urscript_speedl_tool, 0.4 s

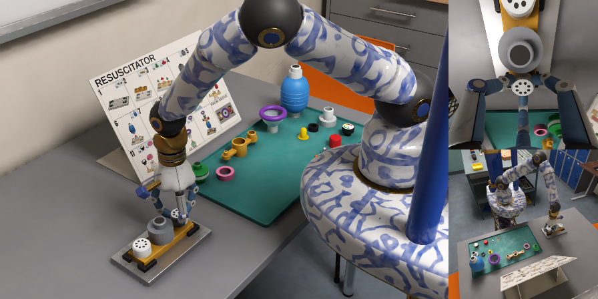R -131 774 915, 0 100 -1, -32 1 95, 31, tips 0 -24 145, 20 12 145, -20 12 145. Base. Camera 833, -2 55 83, 100 3 0

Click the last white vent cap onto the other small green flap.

speedl(in_tool([0.000, -0.003, 0.008, 0.00, 0.00, 0.00]), a=5)
rq_move(225)
set_thumb([0.000, 0.000, 0.000])
set_index([0.000, 0.000, 0.000])
set_middle([0.000, 0.000, 0.000])
set_base([0.000, 0.000, 0.000])
